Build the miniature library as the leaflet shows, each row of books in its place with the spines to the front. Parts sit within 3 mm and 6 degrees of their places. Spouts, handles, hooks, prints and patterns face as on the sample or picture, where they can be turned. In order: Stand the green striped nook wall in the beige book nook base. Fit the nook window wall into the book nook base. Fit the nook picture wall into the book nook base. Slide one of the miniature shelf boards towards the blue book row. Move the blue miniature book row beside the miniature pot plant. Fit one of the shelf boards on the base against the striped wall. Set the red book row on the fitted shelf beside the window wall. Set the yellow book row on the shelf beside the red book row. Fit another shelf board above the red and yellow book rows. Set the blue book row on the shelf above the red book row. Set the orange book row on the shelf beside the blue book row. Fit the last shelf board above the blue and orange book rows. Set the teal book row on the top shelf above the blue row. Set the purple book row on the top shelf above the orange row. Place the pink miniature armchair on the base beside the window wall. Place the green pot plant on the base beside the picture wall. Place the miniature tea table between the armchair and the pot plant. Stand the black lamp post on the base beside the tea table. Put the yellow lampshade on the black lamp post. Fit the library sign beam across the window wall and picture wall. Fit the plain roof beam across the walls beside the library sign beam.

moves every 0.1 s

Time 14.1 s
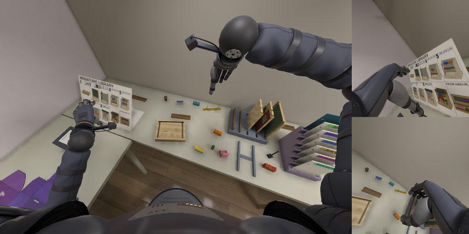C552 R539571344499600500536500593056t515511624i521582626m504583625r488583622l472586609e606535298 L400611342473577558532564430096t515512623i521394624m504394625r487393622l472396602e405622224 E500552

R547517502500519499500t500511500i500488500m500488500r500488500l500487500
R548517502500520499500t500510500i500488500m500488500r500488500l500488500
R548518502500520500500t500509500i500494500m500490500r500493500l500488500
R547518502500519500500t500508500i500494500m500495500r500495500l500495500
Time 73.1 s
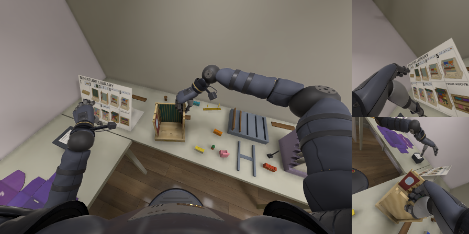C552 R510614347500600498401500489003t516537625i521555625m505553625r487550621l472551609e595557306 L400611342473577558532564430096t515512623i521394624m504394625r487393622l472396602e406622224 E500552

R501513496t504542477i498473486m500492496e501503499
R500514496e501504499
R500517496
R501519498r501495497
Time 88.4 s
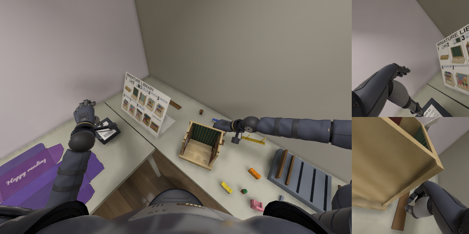C552 R560653334500600500424500565000t515537625i516556625m506544574r490540567l479539560e626557276 L400612342473577558532564430096t515512623i521394624m504394625r487393622l472396602e406622223 E500552

R501503500
hold
hold
R500507500
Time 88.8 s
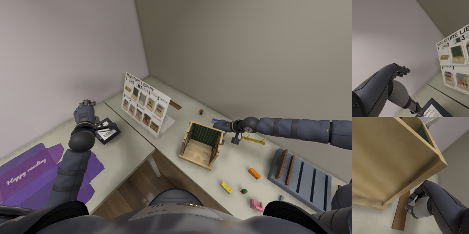C552 R560654334500600500424500565000t515537625i516556625m506544574r490540567l479539560e626558276 L400612342473577558532564430096t515512623i521394624m504394625r487393622l472396602e406622224 E500552

R500515500500499501500
R501517500
R501514501
R501510502
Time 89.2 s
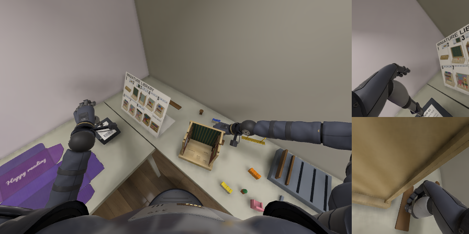C552 R560660334499600500423500564000t515537625i516556625m506544574r490540567l479539560e624561278 L400612342473577558532564430096t515512623i521394624m504394625r487393622l472396602e406622223 E500552

R503506504e498504502
R507505507e500504499
R510504510e500504499
R510501510t497500500
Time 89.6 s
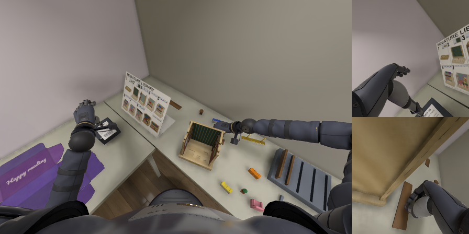C552 R563660338499600500423500564000t517539624i516556625m506544574r490540567l479539560e624562279 L400612342473577558532564430096t515512623i521394624m504394625r487393622l472396602e406622224 E500552

R508495507t497500500
R505487503t498504499i500497499m500500499r500500498l500500499
R501480501t500499500i500501501m500499500r500500499
R500483500
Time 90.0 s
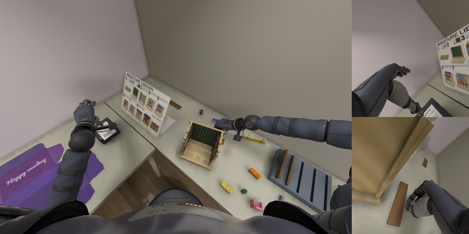C552 R564655339499600500423500564000t515539624i516556625m506543574r490540565l478539559e625560277 L400612342473577558532564430096t515512623i521394624m504394625r487393622l472396602e406622224 E500552

R500489500m500500501
Rl500500501
hold
hold
R499499500
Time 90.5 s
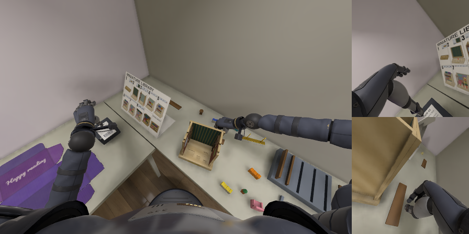C552 R564653339500600500423500564000t515537624i516557626m506544575r490540566l478539560e626559276 L400612342473577558532564430096t515512623i521394624m504394625r487393622l472396602e406622223 E500552

hold
hold
R495500496
R491501492
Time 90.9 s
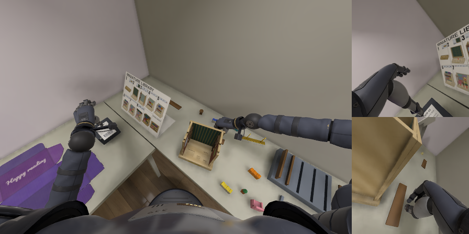C552 R563653338500600500423500564000t515537624i516557626m506544575r490540566l478539560e626558276 L400612342473577558532564430096t515512623i521394624m504394625r487393622l472396602e406622223 E500552

R491501491
R494500493e499497502
R497500497500501499500
hold
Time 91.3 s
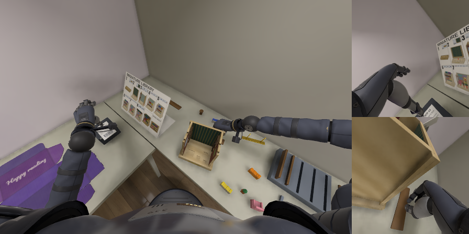C552 R561653336500600500424500565000t515537624i516557626m506544575r490540566l478539560e626558277 L400612342473577558532564430096t515512623i521394624m504394625r487393622l472396602e406622223 E500552

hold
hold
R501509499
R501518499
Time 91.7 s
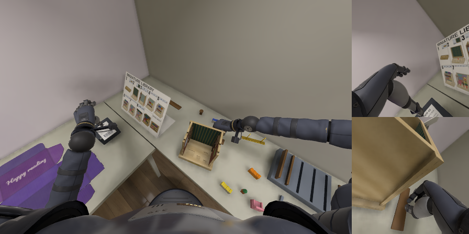C552 R561655336500600500424500565000t515537624i516557626m506544575r490540566l478539560e626559277 L400612342473577558532564430096t515512623i521394624m504394625r487393622l472396602e406622224 E500552

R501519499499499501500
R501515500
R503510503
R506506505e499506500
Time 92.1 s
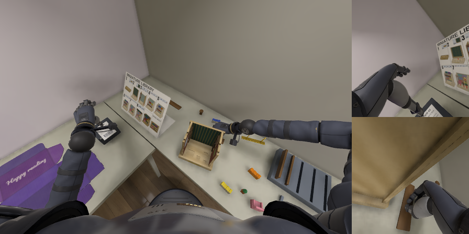C552 R561661336499600500423500564000t515537624i517555625m506544575r490540566l478539560e624561280 L400612342473577558532564430096t515512623i521394624m504394625r487393622l472396602e406622224 E500552

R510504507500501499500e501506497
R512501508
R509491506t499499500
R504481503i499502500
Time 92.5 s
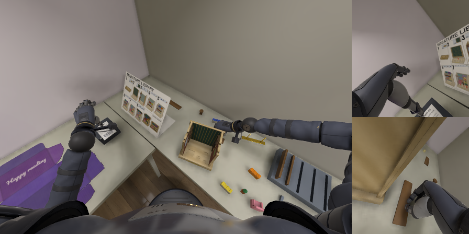C552 R564659338500600499424500565000t515537624i516556626m506544575r490540566l478539560e625561277 L400612342473577558532564430096t515512623i521394624m504394625r487393622l472396602e406622223 E500552

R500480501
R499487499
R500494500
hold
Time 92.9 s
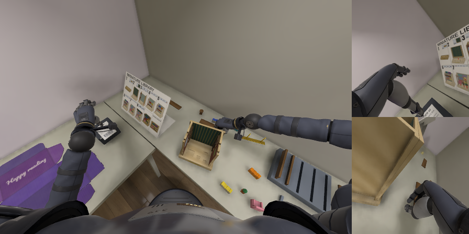C552 R565653339500600500424500565000t515537624i516557625m506544575r490540566l478539560e626559276 L400612342473577558532564431096t515512623i521394624m504394625r487393622l472396602e406622224 E500552

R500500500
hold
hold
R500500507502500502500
